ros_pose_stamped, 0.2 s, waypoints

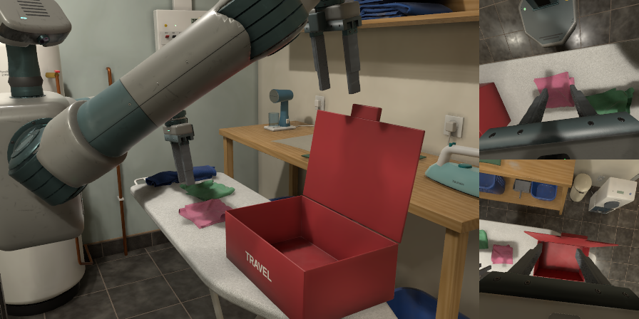R 653 -277 1285, 20 -1 -98, -1 -100 1, 86. L 446 141 992, 9 -14 -99, 1 99 -14, 57. Base. Camera 37 -1008 1369, 44 86 -25, 89 -46 -2
right_pose: {position: {x: 0.6529, y: -0.2768, z: 1.2847}, orientation: {x: 0.995, y: -0.003, z: 0.099, w: 0.003}}
right_gripper: {position: 0.0862}
left_pose: {position: {x: 0.4461, y: 0.1407, z: 0.9920}, orientation: {x: 0.002, y: 0.997, z: -0.070, w: 0.045}}
left_gripper: {position: 0.0570}
base: {forward: 0.0000, left: 0.0000, turn_left: 0.000}

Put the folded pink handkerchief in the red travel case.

right_pose: {position: {x: 0.6244, y: -0.2213, z: 1.2829}, orientation: {x: 0.997, y: -0.003, z: 0.077, w: 0.002}}
right_gripper: {position: 0.0822}
left_pose: {position: {x: 0.4463, y: 0.1411, z: 0.9919}, orientation: {x: 0.002, y: 0.997, z: -0.070, w: 0.045}}
base: {forward: -0.0001, left: 0.0000, turn_left: 0.000}
